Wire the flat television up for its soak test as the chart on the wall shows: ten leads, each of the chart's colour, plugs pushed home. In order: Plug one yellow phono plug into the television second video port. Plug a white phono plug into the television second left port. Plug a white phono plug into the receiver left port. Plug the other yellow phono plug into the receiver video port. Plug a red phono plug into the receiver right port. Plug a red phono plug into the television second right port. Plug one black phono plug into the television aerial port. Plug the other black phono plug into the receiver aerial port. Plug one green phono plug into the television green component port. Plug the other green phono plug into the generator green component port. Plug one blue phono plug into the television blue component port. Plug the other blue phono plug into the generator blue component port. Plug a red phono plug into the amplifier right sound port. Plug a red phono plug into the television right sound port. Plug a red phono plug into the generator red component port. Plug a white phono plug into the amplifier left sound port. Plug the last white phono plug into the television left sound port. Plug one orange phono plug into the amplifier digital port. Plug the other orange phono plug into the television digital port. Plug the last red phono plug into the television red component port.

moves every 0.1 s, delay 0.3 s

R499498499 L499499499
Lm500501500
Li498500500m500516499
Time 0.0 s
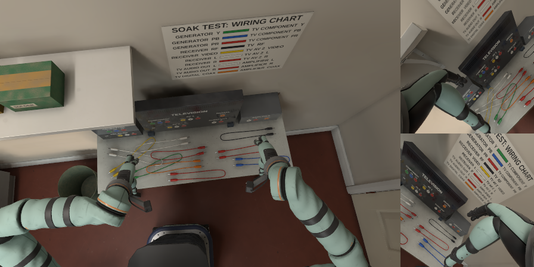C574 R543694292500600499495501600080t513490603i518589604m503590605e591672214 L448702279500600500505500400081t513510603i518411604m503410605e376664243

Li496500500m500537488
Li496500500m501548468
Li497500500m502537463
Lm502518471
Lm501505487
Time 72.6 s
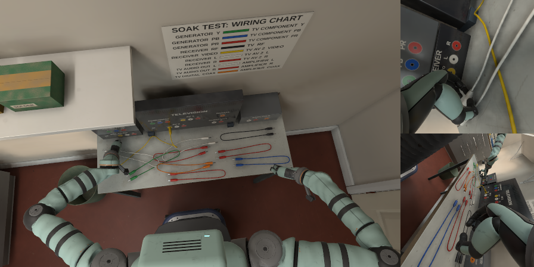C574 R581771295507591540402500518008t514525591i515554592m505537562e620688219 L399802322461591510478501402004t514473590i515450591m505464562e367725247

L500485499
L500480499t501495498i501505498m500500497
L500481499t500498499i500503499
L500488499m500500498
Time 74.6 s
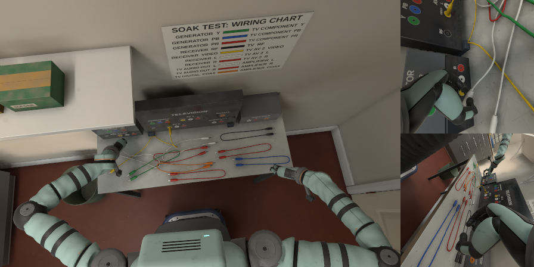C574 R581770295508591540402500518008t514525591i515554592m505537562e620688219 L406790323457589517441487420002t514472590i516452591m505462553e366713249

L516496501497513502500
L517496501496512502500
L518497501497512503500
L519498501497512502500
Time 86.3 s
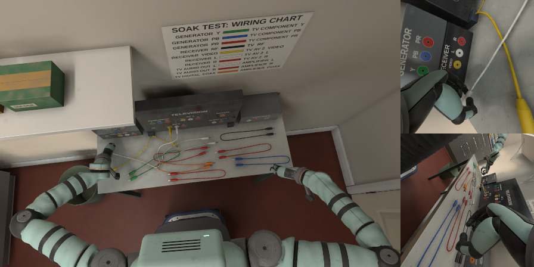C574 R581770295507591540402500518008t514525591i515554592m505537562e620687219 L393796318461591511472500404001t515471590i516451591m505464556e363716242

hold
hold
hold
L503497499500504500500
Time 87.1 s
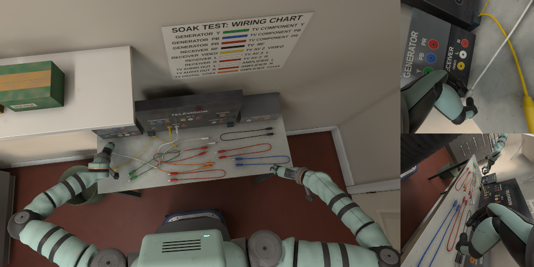C574 R581770295507591540402500518008t514525591i515554592m505537562e620687219 L394794318461591512469500405002t515471590i515451591m505463554e363714242

L512494501500517499500
L510495501500517499500t501496498i501504498
L509498500499516500500
L508498500499517500500
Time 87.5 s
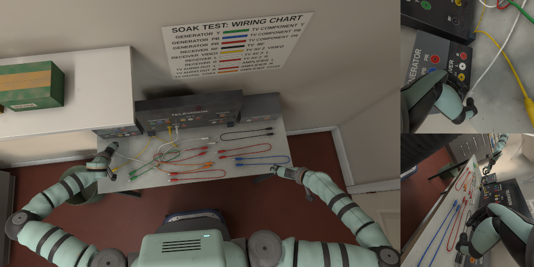C574 R581770295507591540402500518008t514525591i515554592m505537562e620687219 L399792319465592520451500413002t514472591i515451592m505463554e362712242

L508498500499517499500
L508499501499517499500e508483514
L508499500500517499500e512478519
L508499500500517499500
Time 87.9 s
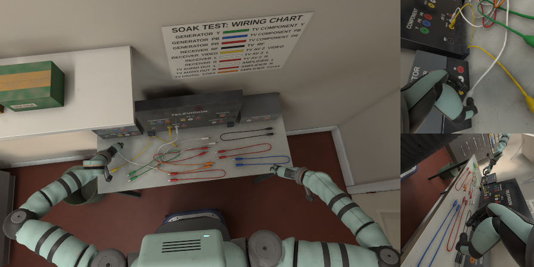C574 R581770295508591540402500518008t514525591i515554592m505537562e620687219 L403791320471592527430499429002t515471590i515451592m505463554e363708243

L508499500499516500500
L508499501500516500500t501495498i501505497m500500499
L509499501500517500500t501494498i501506497
L511500501499517500500t501495498i501505497
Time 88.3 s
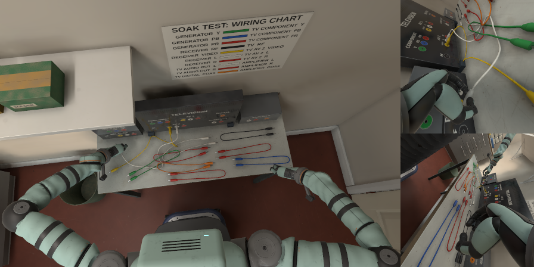C574 R581770295508591540402500518008t514525591i515554592m505537562e620688219 L407791321481592533413500450002t515471590i516451592m505463554e368699250

L513503502499516500500t500496499e520497520
L512505505499514500500i500504498e516506518
L509506509499511500500e514510516
L504506513e510513513
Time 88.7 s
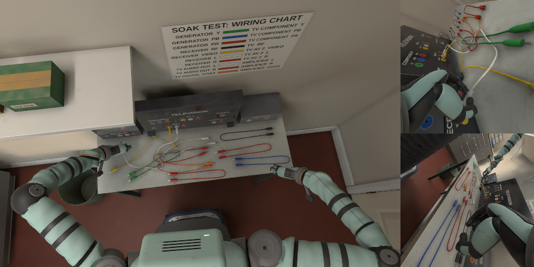C574 R581770295508591540402500518008t514525591i515554592m505537562e620688219 L412791322490592537403500474001t515471590i516451592m505463553e379691262

L500504515m500500501e506512508
L498502509500500500500t501495498i501505497
Lt501496499i501504498
hold
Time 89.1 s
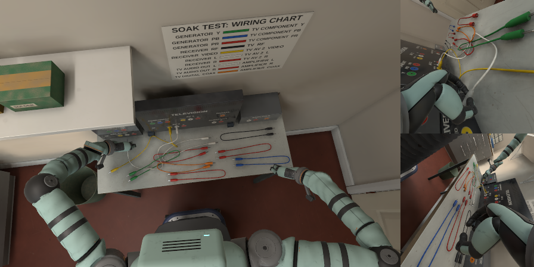C574 R581770295508591540402500518008t514525591i515554592m505537562e620688219 L416794326496593537401500490002t514471591i515451592m505463553e384694268

hold
L499500501
L498501502t500496498
L498500503e498507500
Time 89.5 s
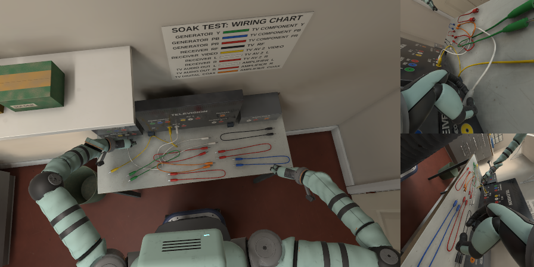C574 R581770295507591540402500518008t514525591i515554592m505537562e620688219 L415795329496593537401500490002t515471591i515451592m505463554e385696269

L499499504501500499500
L499498504
L499498504
hold
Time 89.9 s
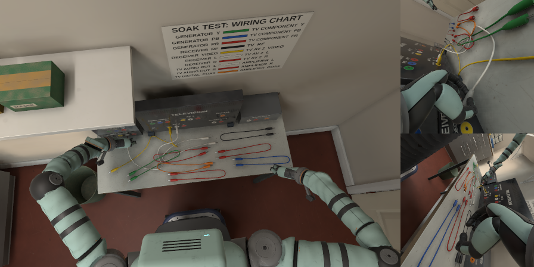C574 R581771295507591540402500518008t514525591i515554592m505537562e620688219 L415796330496593537401500490002t514471591i516451592m505463554e385697269

Lt501495498i501505497m500500499
Lt501494498i501506497
Lt500493497i501507496
Lt500492496i501508495
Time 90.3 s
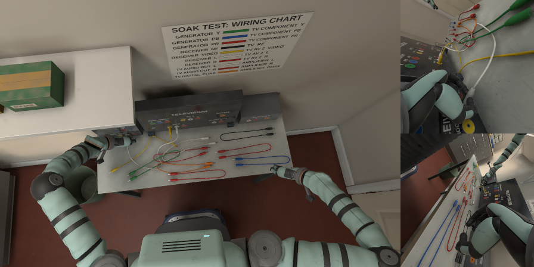C574 R581770295507591540402500518008t514525591i515554592m505537562e620688219 L415796332497593538401501490002t515471591i516451592m505463554e385698269

L500498498t500491496e498502499
L500498495e495501496
L500498493t500493497i501507496e495501496
L500497493t500495498i501505497e495501496
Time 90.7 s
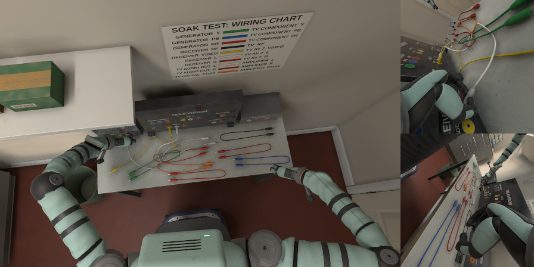C574 R581770295507591540402500518008t514525591i515554592m505537562e620688219 L415796332497593538401501490002t515471591i515451591m505463553e385698269

Lt500496499i501504498e497502498
L500499497
Lm500500501
Lt500496498
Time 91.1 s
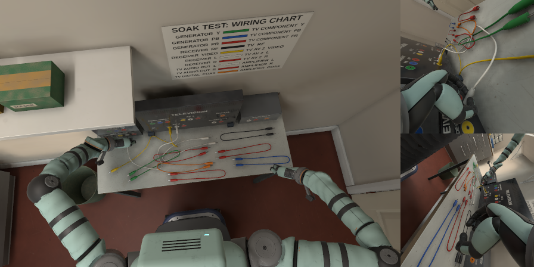C574 R581770295507591540402500518008t514525591i515554592m505537562e620688219 L415795330497592538401501490002t515471591i515451591m505463553e382698267

hold
L499498501499501501500
L499498504
L500498504e502505503
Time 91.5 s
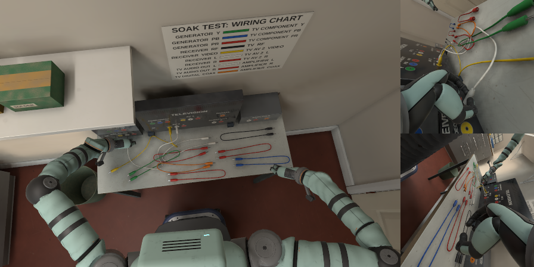C574 R581770295507591540402500518008t514525591i515554592m505537562e620688219 L415795329497593538401501490002t515471591i516451592m505463554e382699267

L499499504e500506501
L498499504e501504501
L499498504e501505502
hold
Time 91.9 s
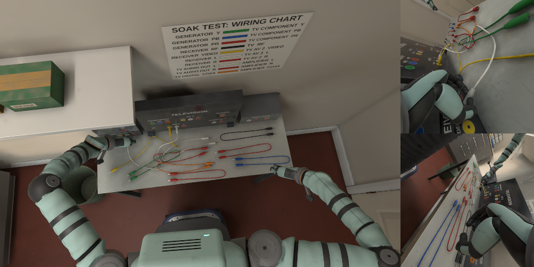C574 R581771295507591540402500518008t514525591i515554592m505537562e620688219 L415795331496593537400500491002t515471591i516451592m505463554e383699268

hold
L499499502t500494497i501507496
L499499503501501500500t501488494i502511493
L498498503t501482490i503516489
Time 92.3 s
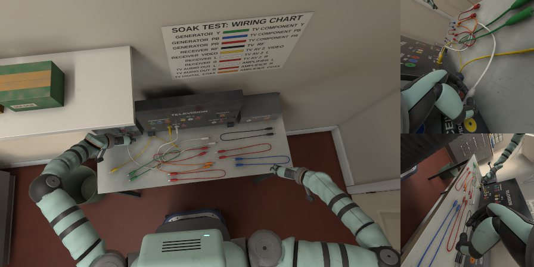C574 R581770295507591540402500518008t514525591i515554592m505537562e620688219 L415795332496593537400500491002t515471591i516451592m505463554e383700268

L498498503501501500500t502479487i504519486
L498498504501501500500t502479486i504520485m500500499
L498498504501501500500t502479486
L498498505501501500500
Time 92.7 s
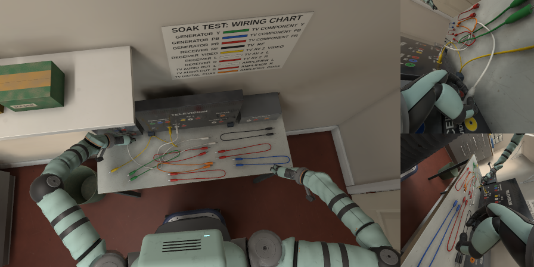C574 R581770295507591540402500518008t514525591i515554592m505537562e620688219 L414795333497593537400500492001t516471590i516451591m505463554e383701268

L498498506502501500500
L497498507e500506501
L497499507501501501500e500507501
L497499508e502505502
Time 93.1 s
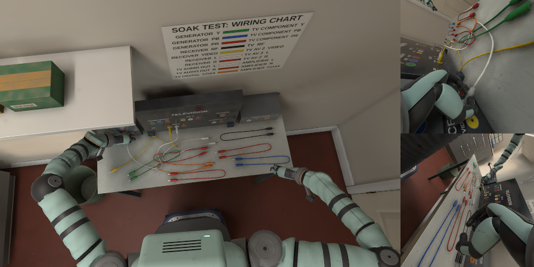C574 R582770295507591540402500518008t514525591i515554592m505537562e620688219 L414795334497592538400500493001t516470591i516451591m505463553e383702269

L497499507501501500500e503504503
hold
hold
hold
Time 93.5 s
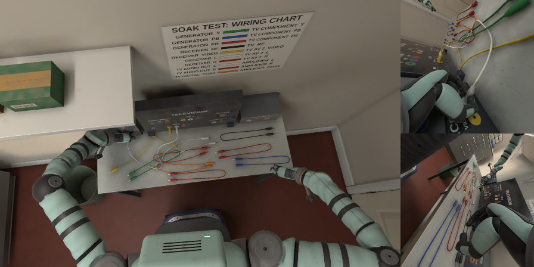C574 R582770295507591540402500518008t514525591i515554592m505537562e620688219 L414795336498592539400499495000t518470590i516451592m505463553e383704269

L497499503t500489494i502512494
L498499501t499500500i500501500
L498499500t500501500i500499500
L498497500t500502500i501498500
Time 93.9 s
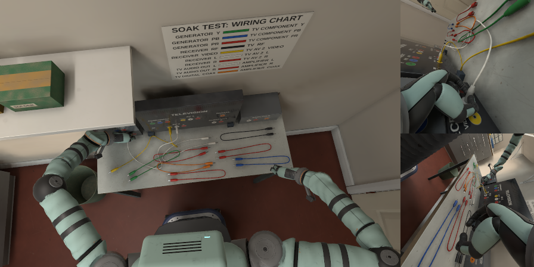C574 R582770295507591540402500518008t514525591i515554592m505537562e620688220 L414795336498592540400500496000t518470590i515451592m505463553e383704269

L499490497t500503500i500498500
L500483492500499500500t500501500i500501500
L500482483500496500500t500503500i500497499m500500501
L500485477500493500500t498503500i499497499m500501505
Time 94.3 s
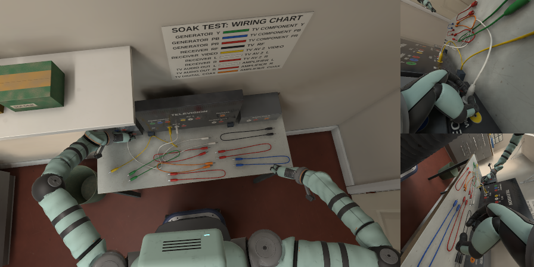C574 R581771296507591540402500518008t514525591i515554592m505537562e620688219 L414794336498592540400499496003t518471590i516448592m505463553e383703268

L499491479500489500500i499497500m500501506
L496496484500486500500t497502500m500501506
L495499487500484499500m500500505
L495500489500483499500
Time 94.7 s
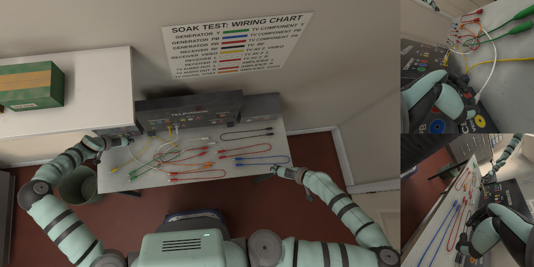C574 R581770295507591540402500518008t514525591i515554592m505537562e620688219 L413788329494591540401499487007t517474590i515446591m505463556e379695263

L496500489500482500500
L496499490500482500500
L496499490500483500500
L496500490500483500500
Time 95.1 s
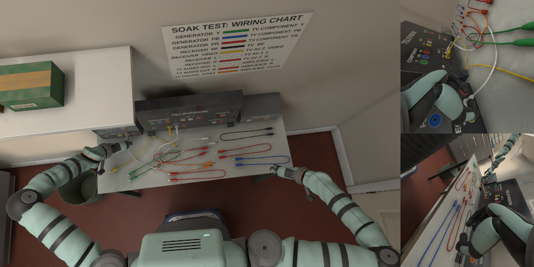C574 R581770295507591540402500518008t514525591i515554592m505537562e620688219 L411788324485591537407500463008t515475590i514445592m505464562e373694256

L496500491500483500500
L496499492500483500500
L496499492501483500500
L497499491501483500500
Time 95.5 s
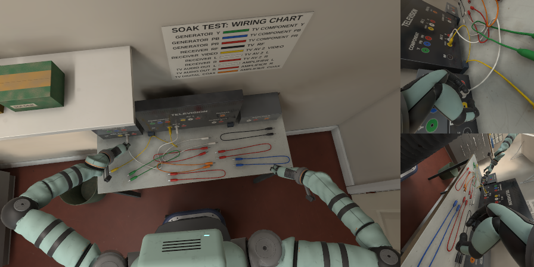C574 R581770295507591540402500518008t514525591i515554592m505537562e620688219 L409788319475592532421499439008t515475590i514445592m505464562e369696251

L497499491500483501500
L497499492500483501500
L497499492500483500500
L497500492500482500500
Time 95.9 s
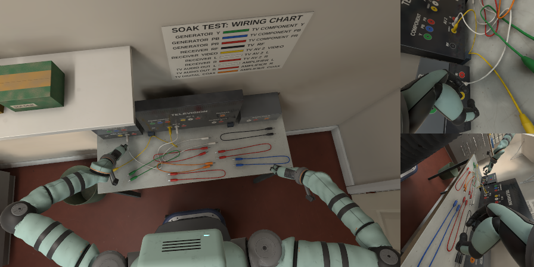C574 R581770295507591540402500518008t514525591i515554592m505537562e620688219 L407789316467591524440500420008t515475590i514445592m505464562e366700248

L497500492500482500500
L497499492500483500500
L497499492500483501500
L497499492501483501500e506502510
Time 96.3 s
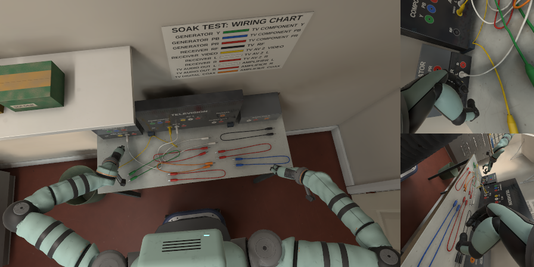C574 R581770295507591540402500518008t514525591i515554592m505537562e620688219 L406789312462591514464499407008t515475590i514445592m505464562e367702249

L497500491501483500500
L496500491500483500500
L496500490499483500500
L496499490500482501500
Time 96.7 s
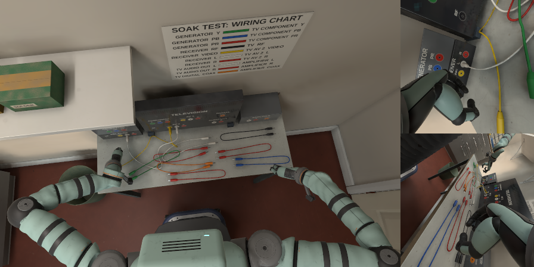C574 R581770295507591540402500518008t514525591i515554592m505537562e620688219 L404789309460591505489500401008t515475590i514445592m505464562e368704251

L495499489500482501500
L495500488500483500500
L495500488500484500500
L495499489500485501500
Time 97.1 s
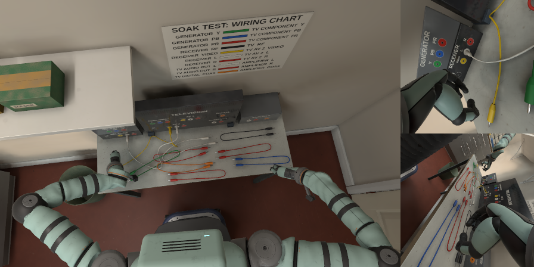C574 R581770295507591540402500518008t514525591i515554592m505537562e620688219 L403789304460591493517500401008t515475590i514445592m505464562e370705254

L496499491500488500500
L498499494500491500500
L499499496
L499499498e502496503
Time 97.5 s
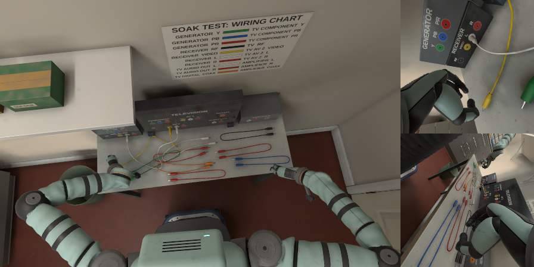C574 R581770295507591540402500518008t514525591i515554592m505537562e620688219 L400790299462591484540500408008t515475590i514445592m505464562e371707256

Le503498503
hold
L500500499
L499507499500499500500
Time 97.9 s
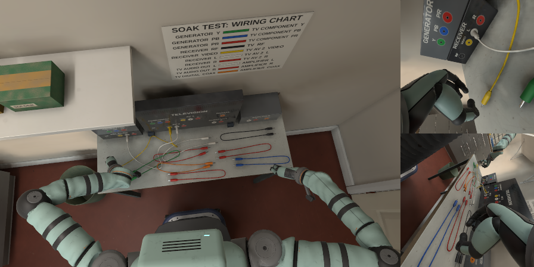C574 R581771295507591540402500518008t514525591i515554592m505537562e620688219 L400790298463591482545500411008t515475590i514445592m505464562e372706257

L499515499
L500519499500499499500
L500519499
L500517498500500500500
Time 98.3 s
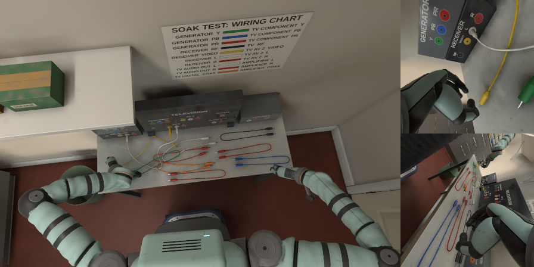C574 R581770295507591540402500518008t514525591i515554592m505537562e620688219 L400792298463591481546500411008t515475590i514445592m505464562e372707258

L500513499
L500507499
hold
Lt500496501i501504501
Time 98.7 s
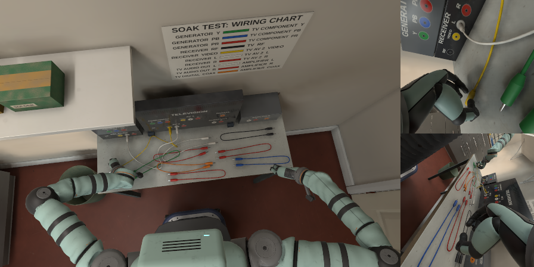C574 R581770295507591540402500518008t514525591i515554592m505537562e620688219 L400801298464591481546500411008t515475590i514445592m505464562e374713260

hold
hold
Li500505500
Lt500498500i500505500
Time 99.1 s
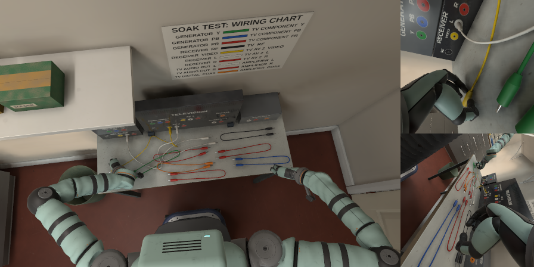C574 R581770295507591540402500518008t514525591i515554592m505537562e620688219 L400802298464591481546500411006t515474590i515446591m505464562e374714260

Lt500501500
Lt500500499i500502499
Lt501497497i501504497m500500498
Lt501493496i501506496m500500497
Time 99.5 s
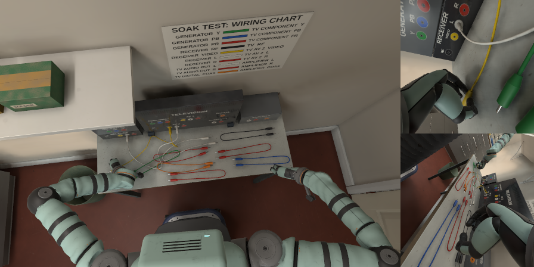C574 R582771295507591540402500518008t514525591i515554592m505537562e620688219 L400802298464591481546500411002t514472591i515450591m505464562e374714260

Lt501494497i501506498
L500495498t501493498i501507498m500500497
L500487498m500500497
L499482499t501494498i501506498
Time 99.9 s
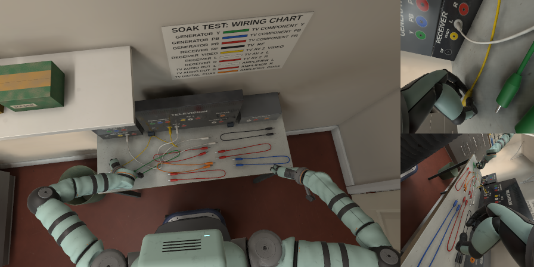C574 R581771295507591540402500518008t514525591i515554592m505537562e620688219 L400802298464591481546500411001t515471589i515451590m505464560e374714260

L499481499t501497499i501503499m500500497
L500485499t500498499
hold
L499497500m500499499
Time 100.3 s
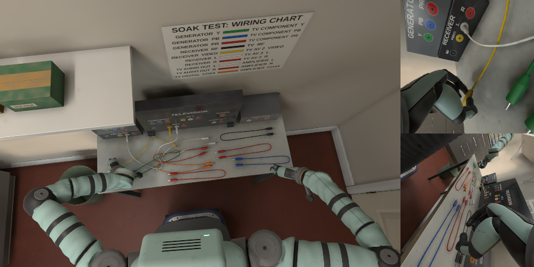C574 R581770295507591540402500518008t514525591i515554592m505537562e620688219 L400797298464591481546500411001t515471590i515451591m506464557e373711259

hold
hold
hold
L500498501501504499500
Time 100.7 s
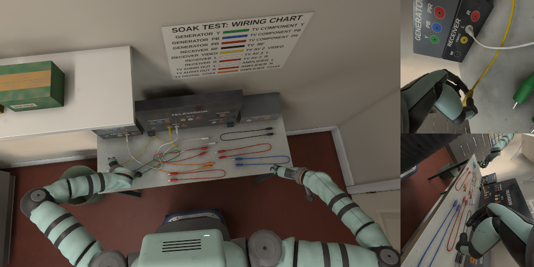C574 R581770295507591540402500518008t514525591i515554592m505537562e620688219 L400794298464591481546500411002t514472590i516451591m506463555e373709258

L501497503502508499500
L501496505502512499500
L501495507503516498500e493494490
L501494507504517497500
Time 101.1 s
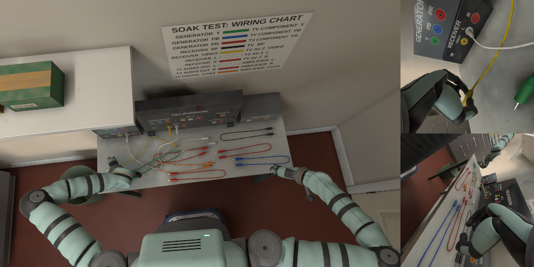C574 R581770295507591540402500518008t514525591i515554592m505537562e620688219 L400794299463592484541501409002t514472590i516451591m506463554e371709257

L501495507504517497500t501495499i500505498
L501496507504518497500m500500499
L501496507504518497500t502494498i501506497
L501496506504518498500t501493497i501507496
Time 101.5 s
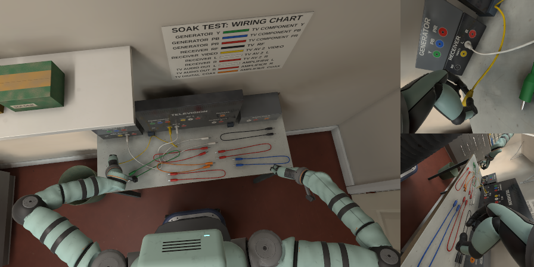C574 R581770295507591540402500518008t514525591i515554592m505537562e620688219 L401792303464593498517504402002t514472590i516452591m506463554e368707252

L501497505504518498500t501492497i501508496
L500498504504518497500t501492496
L500498504504518497500i502508495
L500499504504518497500t501492496m500499499e496496490
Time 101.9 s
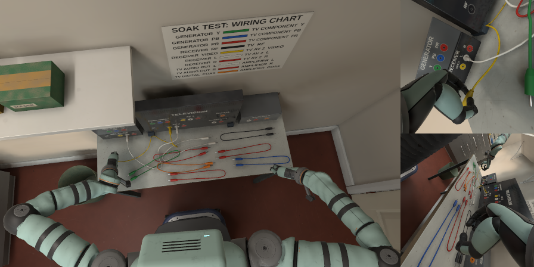C574 R581770295507591540402500518008t514525591i515554592m505537562e620688219 L402791306468594511492509401001t515471590i515452591m506463553e365705247

L500499504504518497500
L500499504503518497500
L500498504503517497500
L501498504504517497500
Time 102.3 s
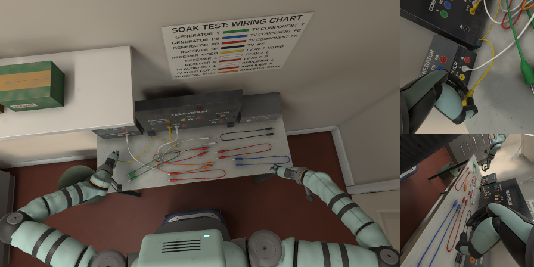C574 R581770295507591540402500518008t514525591i515554592m505537562e620687219 L402791309476594524466515407001t515471590i516452591m506462553e362704241

L501499504504518497500
L500498504504518497500
L501498504504518497500
L501499504504518497500
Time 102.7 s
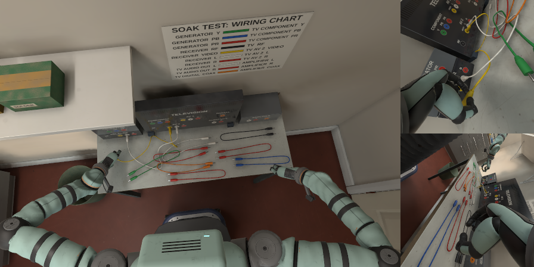C574 R581770295507591540402500518008t514525591i515554592m505537562e620687219 L403791311488593534443521421001t515471590i516452591m506462552e361705237

L500499505503518498500
L500498505504518498500
L501497506504517497500
L501498507504517497500
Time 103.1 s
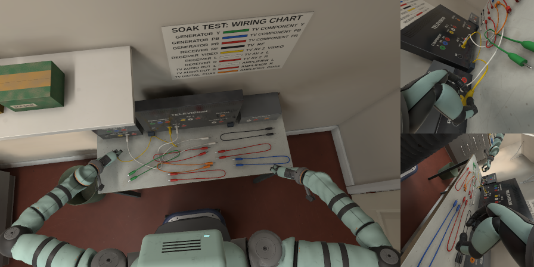C574 R581770295507591540402500518008t514525591i515554592m505537562e620687219 L404791314502592540424527441001t515471590i516452591m506462552e358714230

L502498509504518497500
L503499510504517497500
L503500511504516498500
L503504512503514498500
